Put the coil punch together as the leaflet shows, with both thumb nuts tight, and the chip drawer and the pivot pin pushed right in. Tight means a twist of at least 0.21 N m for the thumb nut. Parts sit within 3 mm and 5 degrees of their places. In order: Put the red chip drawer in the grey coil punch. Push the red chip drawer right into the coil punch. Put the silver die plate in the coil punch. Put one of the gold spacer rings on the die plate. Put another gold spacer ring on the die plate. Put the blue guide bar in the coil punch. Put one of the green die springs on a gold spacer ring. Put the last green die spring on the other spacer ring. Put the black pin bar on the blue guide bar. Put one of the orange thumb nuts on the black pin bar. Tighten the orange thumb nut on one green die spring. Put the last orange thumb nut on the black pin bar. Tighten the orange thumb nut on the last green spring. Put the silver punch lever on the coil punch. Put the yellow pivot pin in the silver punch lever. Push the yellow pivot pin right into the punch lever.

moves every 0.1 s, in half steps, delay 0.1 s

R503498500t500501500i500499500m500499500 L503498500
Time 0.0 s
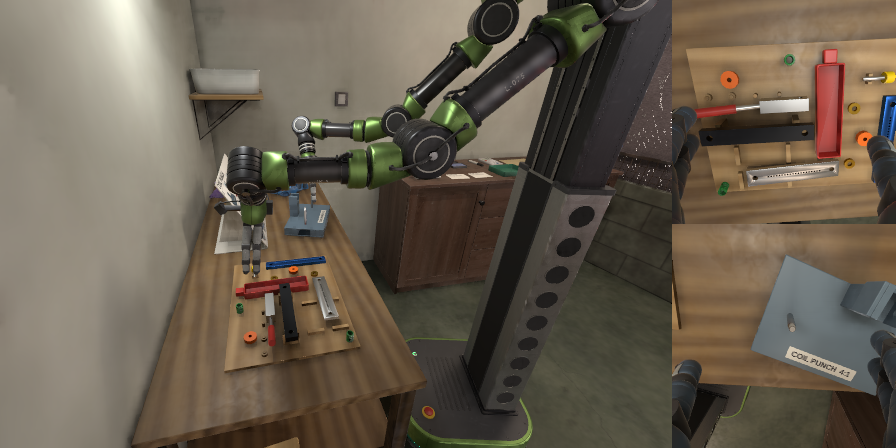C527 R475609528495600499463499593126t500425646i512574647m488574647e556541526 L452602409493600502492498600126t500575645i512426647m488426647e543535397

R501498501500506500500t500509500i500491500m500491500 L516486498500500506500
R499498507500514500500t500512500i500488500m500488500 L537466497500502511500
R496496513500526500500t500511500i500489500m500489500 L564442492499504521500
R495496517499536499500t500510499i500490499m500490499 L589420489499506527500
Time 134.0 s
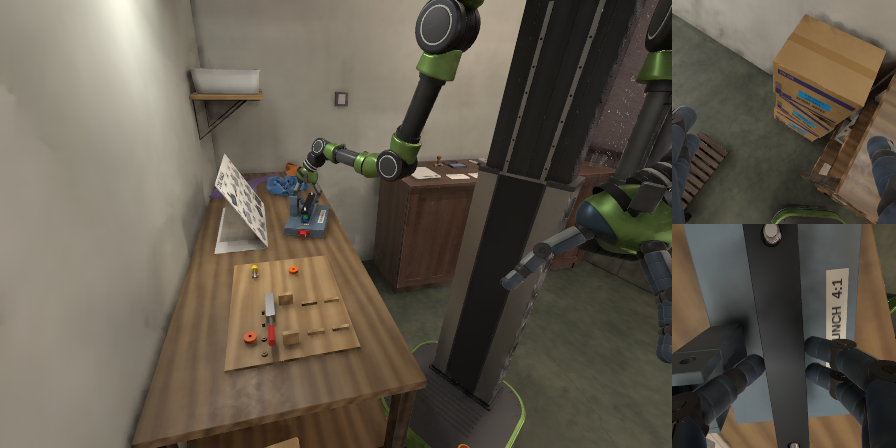C527 R474629551502600500599498490033t500475645i512525647m488525647e550569487 L569560313453577457432500573126t500575645i512426647m488426647e640572381

hold
hold
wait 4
R503492500
R503468500
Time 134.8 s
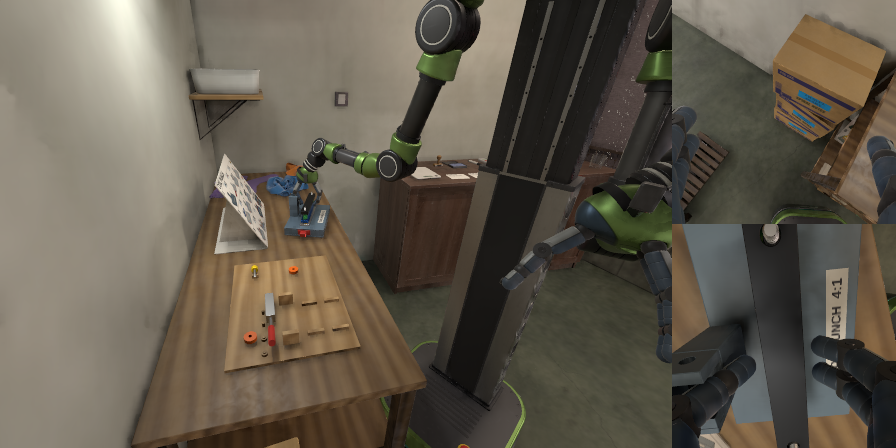C527 R474629551502600500599498490043t500469645i512529647m488529647e551569487 L569560313453577457432500573126t500575645i512426647m488426647e640572381

R501440496
R498418476500494500500
R495414448500488500500
R489434411500480500500
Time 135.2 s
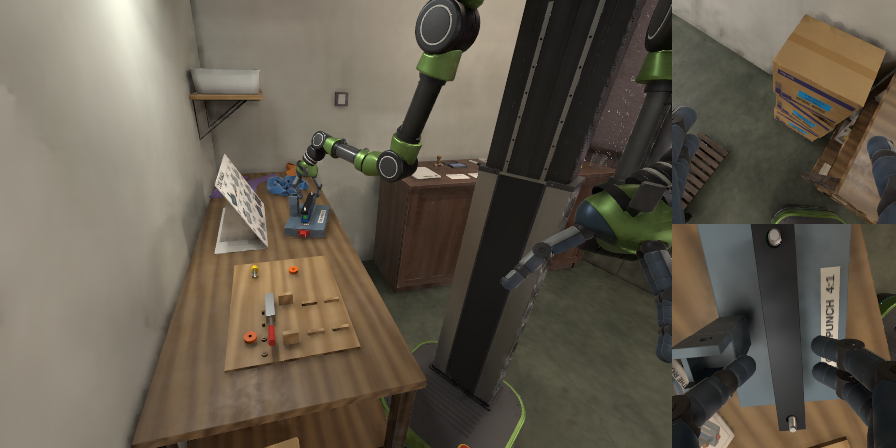C527 R474619548502600500600498492043t500469645i512529647m488529647e551569486 L569560313453577457432500573126t500575645i512426647m488426647e640572381

R485460380500474500500
R482482360500468500500
R481494350500466500500
R481498348499466501500
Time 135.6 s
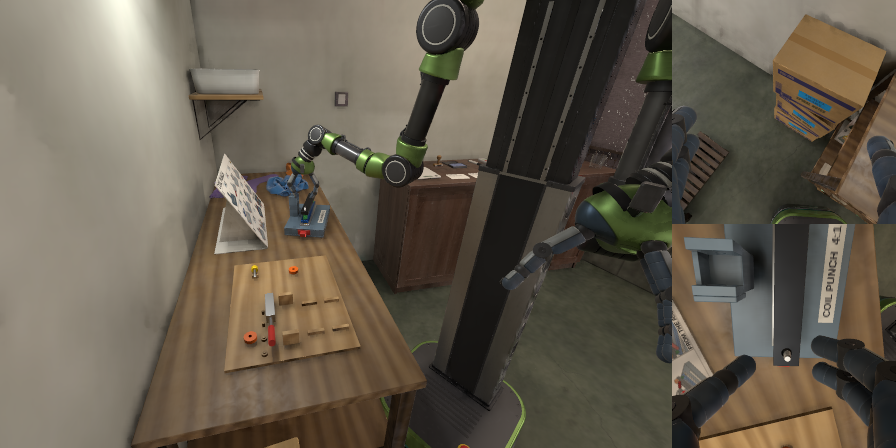C527 R470614528502600501600498507043t500469645i512529647m488529647e556571478 L569560312453577457432500573126t500575645i512426647m488426647e640572381

R479502346497466500500
R481504348497466500500
R481506348497466500500
R481506348499466501500
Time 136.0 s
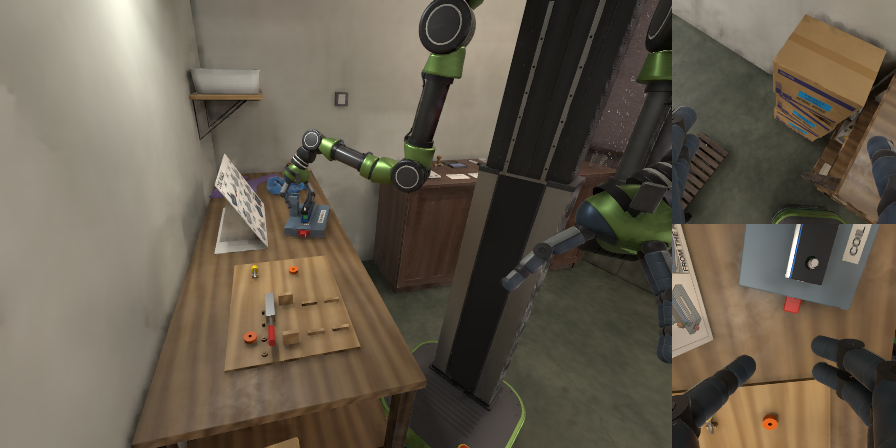C527 R467615504502600501597498525043t500469645i512529647m488529647e560572472 L569560312453577457432500573126t500575645i512426647m488426647e640572381

R479508346499466501500
R478510348499466501500
R478512348497466500500
R481514348497466500500
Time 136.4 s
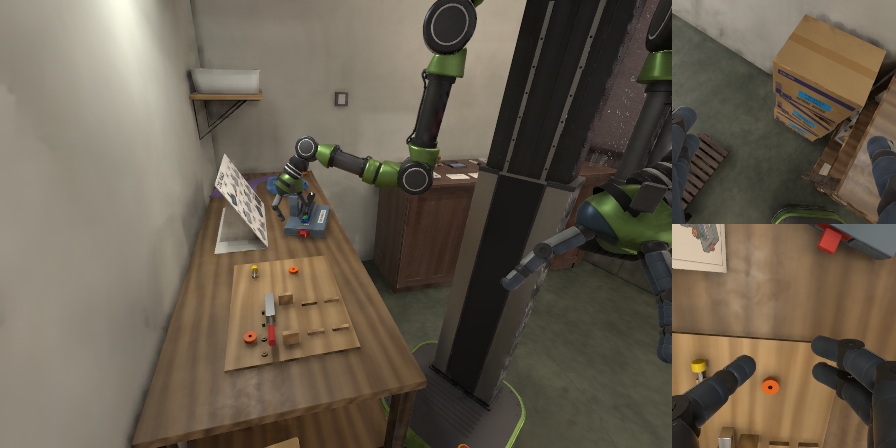C527 R463617481501600502590498543043t500469645i512529647m488529647e562572470 L569560312453577457432500573126t500575645i512426647m488426647e640572382

R481514348496466501500
R479516349497466503500
R478518348499466501500
R478518348499466501500
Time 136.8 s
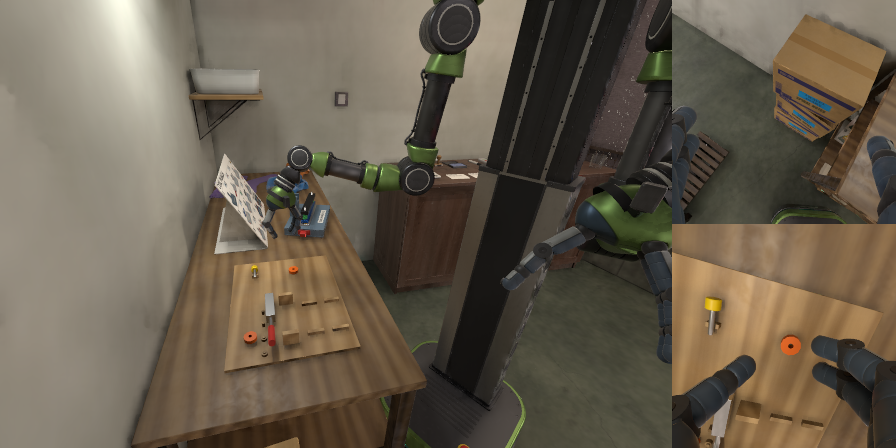C527 R460619457501600501581499559043t500469645i512529647m488529647e559572468 L569560312453577457432500573126t500575645i512426647m488426647e640572382

R478520348497466500500
R479522349497466500500
R479524349497466500500
R479524349499466501500
